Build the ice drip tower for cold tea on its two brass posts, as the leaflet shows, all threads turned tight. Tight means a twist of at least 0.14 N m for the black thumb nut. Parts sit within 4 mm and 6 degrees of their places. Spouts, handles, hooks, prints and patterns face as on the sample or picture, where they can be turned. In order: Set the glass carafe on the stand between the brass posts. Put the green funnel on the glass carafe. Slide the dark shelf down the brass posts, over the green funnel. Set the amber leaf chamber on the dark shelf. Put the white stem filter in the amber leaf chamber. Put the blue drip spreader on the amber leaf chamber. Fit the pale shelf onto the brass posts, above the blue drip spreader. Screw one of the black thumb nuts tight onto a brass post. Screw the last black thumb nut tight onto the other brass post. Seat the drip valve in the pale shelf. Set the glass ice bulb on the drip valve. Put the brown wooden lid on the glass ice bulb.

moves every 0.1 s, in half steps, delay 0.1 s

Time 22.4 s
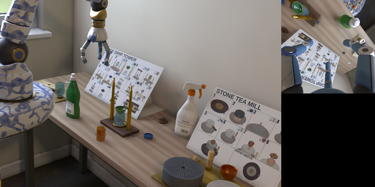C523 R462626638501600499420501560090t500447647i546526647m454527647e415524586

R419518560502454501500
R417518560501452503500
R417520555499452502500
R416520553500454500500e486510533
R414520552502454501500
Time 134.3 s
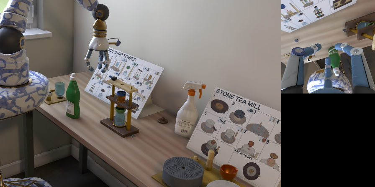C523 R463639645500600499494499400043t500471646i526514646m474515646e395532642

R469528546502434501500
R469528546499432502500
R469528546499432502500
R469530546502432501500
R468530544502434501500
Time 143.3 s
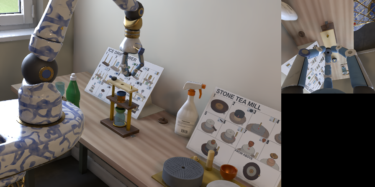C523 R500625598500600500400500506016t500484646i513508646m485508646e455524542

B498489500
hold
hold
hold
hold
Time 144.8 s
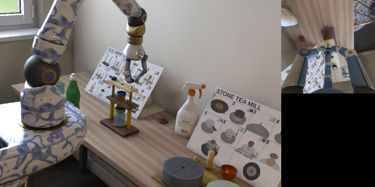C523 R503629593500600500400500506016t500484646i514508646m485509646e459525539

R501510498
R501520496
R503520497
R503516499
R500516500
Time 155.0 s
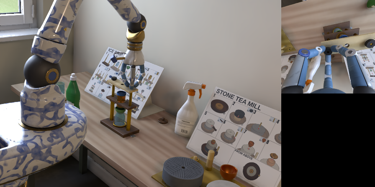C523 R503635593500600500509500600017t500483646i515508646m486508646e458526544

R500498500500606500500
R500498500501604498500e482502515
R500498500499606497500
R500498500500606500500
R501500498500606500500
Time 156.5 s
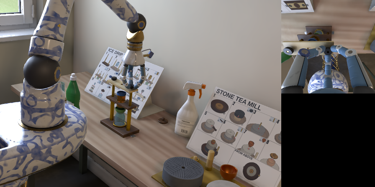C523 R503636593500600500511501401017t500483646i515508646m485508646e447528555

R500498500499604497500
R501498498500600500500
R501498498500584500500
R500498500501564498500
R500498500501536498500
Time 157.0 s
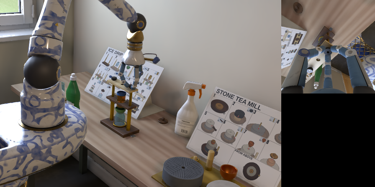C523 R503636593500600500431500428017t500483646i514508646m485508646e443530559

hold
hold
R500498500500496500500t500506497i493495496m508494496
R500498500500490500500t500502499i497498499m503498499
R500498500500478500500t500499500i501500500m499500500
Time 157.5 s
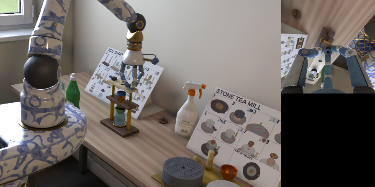C523 R503636593500600500425500434018t500483646i514508646m485508646e442530560

R502498501500462500500t500499500i501501500m499501500
R500498500499434502500t500498500i502501500m499501500
R501500498499410502500t500498500i502501500m498502500
R501500498500398500500t500495500i504502500m496503500
R500500500500396500500
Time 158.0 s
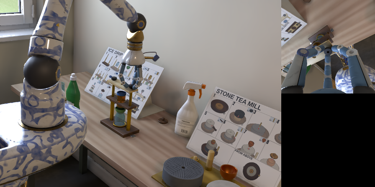C523 R503635593500600500464500407023t500481647i517510647m482509647e445529557

R500500500499396502500i503501500m498502500
R500500500499396502500
R500500500500394500500
R500500500500396500500
R500500500499396502500
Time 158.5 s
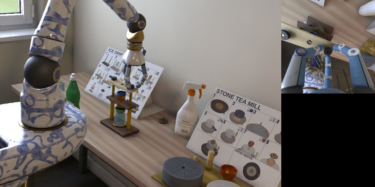C523 R503635593500600500566500425031t500476647i520512647m480512647e449527553

R500500500499396502500
R500500500499394502500
R500500500500394500500
R500500500500396500500
R501498498499396502500e506498494
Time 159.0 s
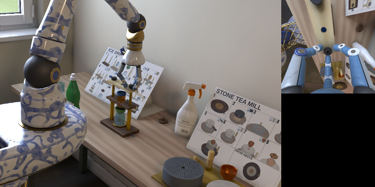C523 R503635593501600500599499513031t500476647i520512647m480512647e453527549

R501498498499394502500
R500500500499394502500
R500500500499394502500
R500500500500394500500
R500500500500396500500
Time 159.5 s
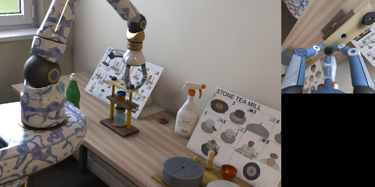C523 R503635593500600500544500590031t500476647i520512647m480512647e456526547

R500500500499396502500
R500500500499396502500
R500500500500396500500
R498498499500396500500
R498500499499396502500
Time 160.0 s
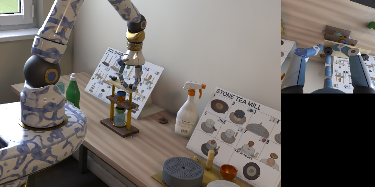C523 R503635593500600500450500586031t500476647i520512647m480512647e459526544

R500500500499396502500
R500500500502394501500
R500500500502396501500
R500500500500394500500
R500500500500396500500
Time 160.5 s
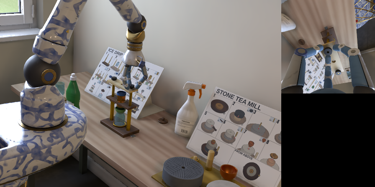C523 R503635593500600500400500507031t500476647i520512647m480512647e462526540

R500500500500398500500
R500500500500416500500
R500500500500436500500
R500498500500466500500e499500502
hold
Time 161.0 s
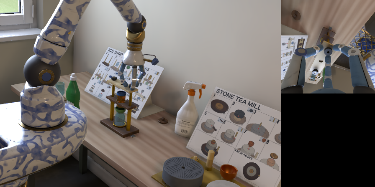C523 R503636593500600500424500436031t500476647i520512647m480512647e465527538

hold
hold
R500500500500504500500t500503500i497498500m503498500
R500500500500508500500t500505500i495497500m505497500
R500500500500522500500t500505500m505497500
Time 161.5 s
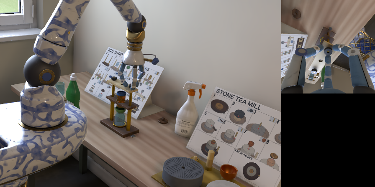C523 R503635593500600500424500436028t500478647i519511647m481511647e465527538

R500500500500540500500t500505500i495497500m505497500
R500500500500568500500t500505500i495497500m505497500
R500500500500590500500t500501500i498499499m502499499
R500500500500602500500t500503498i493498496m506496496
R500500500500604500500t500507496i489496494m510493494
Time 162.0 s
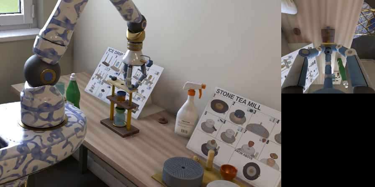C523 R503635593500600500401500488020t500482647i516508648m485509648e463526540

R500500500500604500500t500509495i487495493m512492493
R500500500500604500500t500508496i487495494m511492494
R500498500498606499500
R500498500498604499500
R500498500501606498500
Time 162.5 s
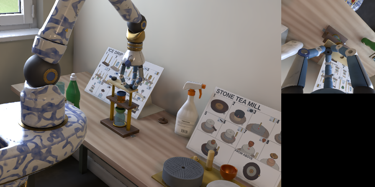C523 R503636593500600500435500576018t500483646i516508646m486509646e460526543

R500498500501606498500
R500498500500606500500
R500498500500606500500
R500498500500604500500
R500498500500606500500
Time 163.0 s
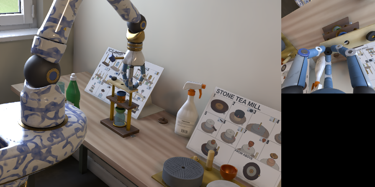C523 R503636593500600500527500596018t500483646i515507646m486508646e457526545

R500498500501606498500
R500498500501604498500
R500498500500604500500
R500498500500604500500i488497495m510492495
R500498500501604498500
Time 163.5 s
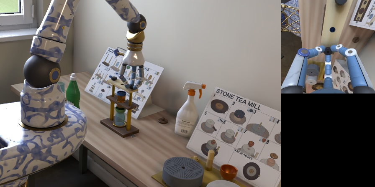C523 R503636593500600500595500530018t500483646i515507646m486508647e454526548

R500498500501604498500
R500498500500606500500
R500498500500606500500
R500498500501604498500
R500498500501606498500
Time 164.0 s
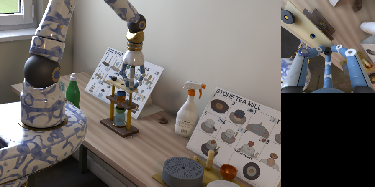C523 R503636593500600500578500438018t500483646i515508646m485508647e451527551

R500498500500604500500e481506519
R501498498500604500500
R500498500501606498500
R500498500501604498500
R500498500501606498500
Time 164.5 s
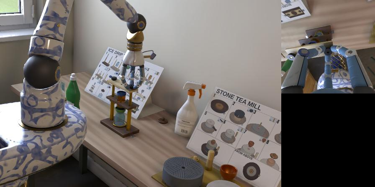C523 R503636593500600500502500400018t500483646i515508646m485508647e446528556

R500498500500602500500i489495495m511492494
R500498500500584500500
R502498501501562498500
R500498500501532498500
R500498500500512500500t500507497i490495495m510493494
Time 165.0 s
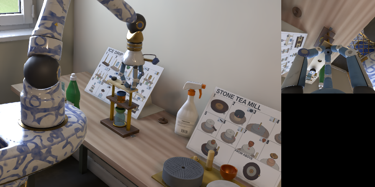C523 R503636593500600500427500431018t500483646i515508647m485508647e442530560

Rt500506498i491496496m509494495
Rt500505498i492497496m508494495
Rt500504499i494498497m506496497
R503498499500496500500t500501499i498499499m502498499
R501498498500490500500t500500499i501500500m499500500
R500498500500478500500t500499500i501501500m499500500
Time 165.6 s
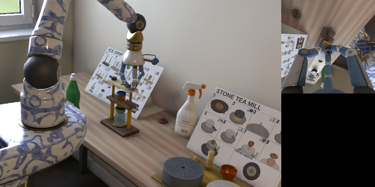C523 R503636593500600500424500435019t500483646i516508647m485509647e442530561

R500498500500462500500t500498500i502501500m499501500
R500498500500434500500t500498500i502501500m499501500
R501500498497410501500t500495500i504502500m496503499
R500500500497398501500t500497500
R500500500500396500500t500497500
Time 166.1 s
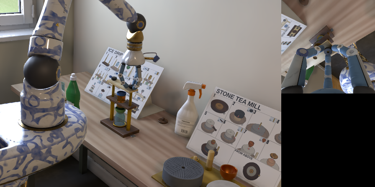C523 R503636593500600500464500407025t500479646i518510647m482510647e444529558

R500500500502396501500i501501500
R500500500499394502500
R500500500499394502500
R500500500499396502500
R500500500499398502500
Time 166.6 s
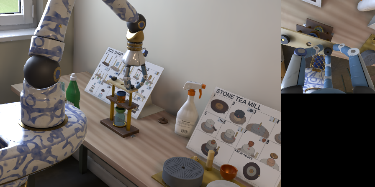C523 R503636593500600500558500419032t500476646i521511647m479512647e449527553

R500500500500396500500
R500500500500396500500
R498500499499396502500
R500500500499394502500
R500500500499394502500
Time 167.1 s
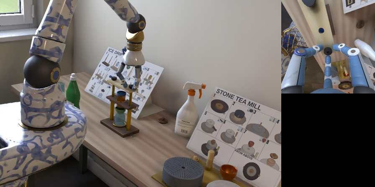C523 R503636593500600500600500502032t500476646i521511647m479512647e453527549

R500500500499396502500
R500500500499394502500
R501500498500396500500
R500498500500398500500
R500498500499396502500
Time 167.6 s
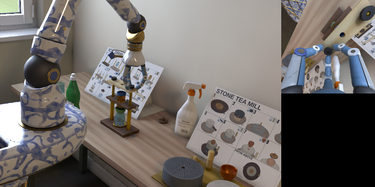C523 R503636593500600500553500585032t500476646i521511647m479512647e456526546

R500500500499396502500e508500494
R500500500499396502500
R498500499500394500500
R500500500500396500500
R500500500499396502500
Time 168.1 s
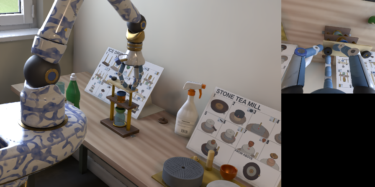C523 R503636593500600500459500591032t500476646i521511647m479512647e459526544

R500500500499394502500
R500500500502396501500
R500500500502396501500
R500500500500394500500
R500500500500396500500
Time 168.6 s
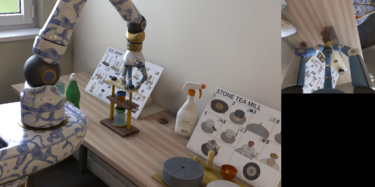C523 R503636593500600500404500527032t500476646i521511647m479512647e462527541

R500500500500400500500
R500498500500414500500
R500498500500436500500
R500500500500466500500
hold
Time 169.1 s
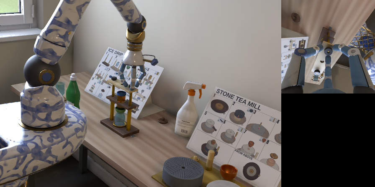C523 R503636593500600500418500443032t500476646i521511647m479512647e465527538

hold
hold
R500498500500504500500t500504500i495497499m504498500
R500500500500508500500
R500500500500522500500t500504500i495498500m504498500
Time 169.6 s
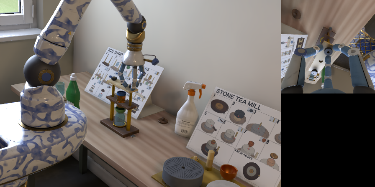C523 R503636593500600500423500436030t500477646i520511647m479512647e465527538

R500500500500540500500t500504500i496498500m504497500
R500498500500566500500t500504500i500501500m504497500
R498500499500590500500t500504500i500501500m504497500
R498500499500602500500t500500499i498500499m501499499
R500500500500606500500t500503498i492496497m505497497
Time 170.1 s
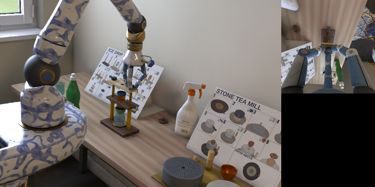C523 R503636593500600500402500479020t500482647i517509647m485509647e464527539

R501500498500604500500t500507497i489494495m508495495
R500500500500606500500t500509496i488493494m510493494
R500498500498606499500e481498517
R500498500498604499500m509494495
R500498500501602498500
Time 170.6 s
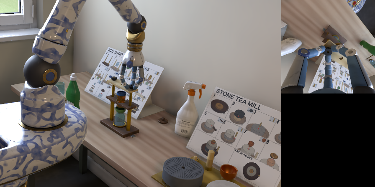C523 R503636593500600500429500570018t500483646i515508646m486509646e460526543

R501498498501604498500
R500498500500606500500
R500498500500604500500
R500498500500606500500
R500498500501604498500
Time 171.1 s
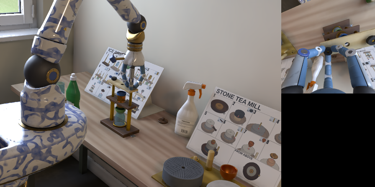C523 R503636593500600500518500598018t500483646i515508646m486508646e457526546

R500498500501604498500i490493495
R500498500500604500500
R500498500500604500500
R500498500501606498500
R500498500501604498500
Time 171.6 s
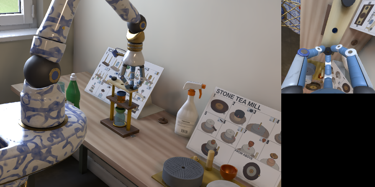C523 R503636593500600500587500549018t500483646i515508646m486508646e454527549

R500498500500604500500
R500496500500604500500
R500496500501606498500
R500498500501606498500
R500496500501602498500i491492494m509493495
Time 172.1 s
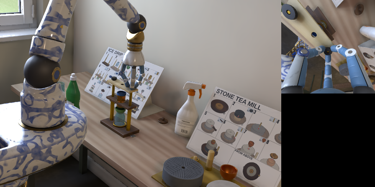C523 R503636593500600500584500446018t500483646i515508646m486508646e451527552

R500496500500604500500
R500496500500604500500
R500496500501604498500
R500496500501604498500
R502496501501604498500
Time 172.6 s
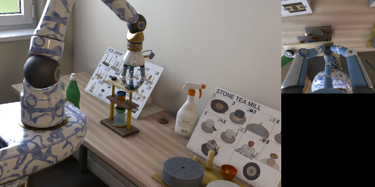C523 R503636593500600500503500400018t500483646i515507646m485508646e447528555

R502496501500600500500
R500496500500586500500e479510522
R502496501501564498500
R502496501499534497500
R502496501500512500500
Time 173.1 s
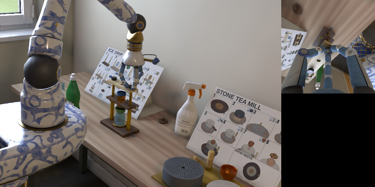C523 R503636593500600500429500430018t500483646i515507646m485508646e442530561

hold
hold
R501496498500494500500t500506497i492495496m507494496
R503496499500488500500t500502499i497498499m502498499
R502496501498476499500t500499500i501500500m499500500
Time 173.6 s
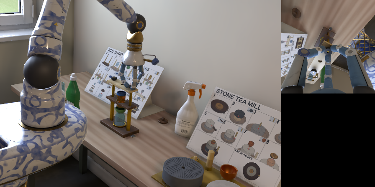C523 R503636593500600500426500433018t500483646i515507646m485509646e442530561

R500496500498462499500t500499500i502500500m499501500
R500498500500434500500t500498500i502500500m499501500
R501500498499408502500t500497500i502501500m499501500
R501500498499396502500t500497500i503502500m497502500
R500500500499396502500
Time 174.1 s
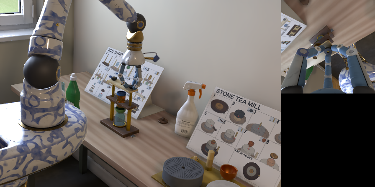C523 R503636593500600500457500410023t500481646i517509647m483510647e444529558

R498500499500398500500t500498500
R500500500500396500500i501502500m498501500
R500500500499394502500t500498501
R500500500499396502500
R500500500499398502500
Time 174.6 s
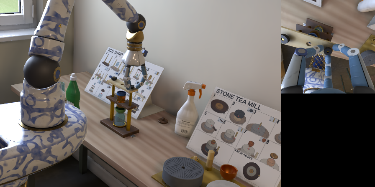C523 R503636593500600500560500420030t500477646i520511647m480512647e449527553

R500500500499396502500
R500500500499394502500
R500498500501396503500
R500498500501396503500
R501500498500396500500
